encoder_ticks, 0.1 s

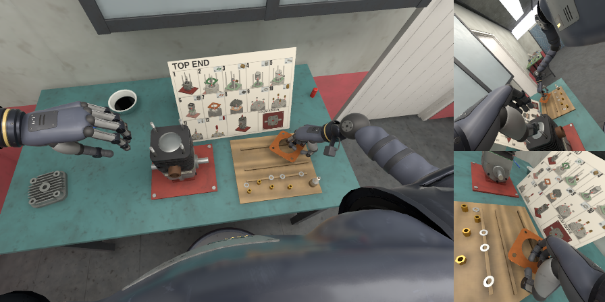R joints -14 49 -6 95 73 -52 -38, 378 -362 34, -15 6 -99, 80 59 -9, 6, tips 18 32 106, 18 61 109, 6 45 62, -10 43 56, -22 42 51. L joints 32 69 -35 126 121 -57 -54, 361 142 354, 0 -42 -91, 0 91 -42, 30, tips 15 -25 125, 21 -69 125, 4 -70 126, -12 -70 122, -28 -72 109. Torso joints 769. Base. Head -16 63. Camera 111 -17 732, 43 -12 -89, -27 -96 0
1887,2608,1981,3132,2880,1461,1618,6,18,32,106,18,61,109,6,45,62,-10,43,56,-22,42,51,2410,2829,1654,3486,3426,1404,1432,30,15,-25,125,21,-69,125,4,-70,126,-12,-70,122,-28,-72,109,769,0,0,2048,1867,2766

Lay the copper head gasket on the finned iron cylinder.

1887,2610,1982,3142,2875,1458,1630,0,19,40,102,20,51,103,7,45,62,-10,44,55,-22,42,51,2410,2829,1655,3486,3426,1404,1431,29,15,-25,125,21,-69,126,4,-70,126,-12,-70,122,-28,-72,109,769,0,0,2048,1867,2766
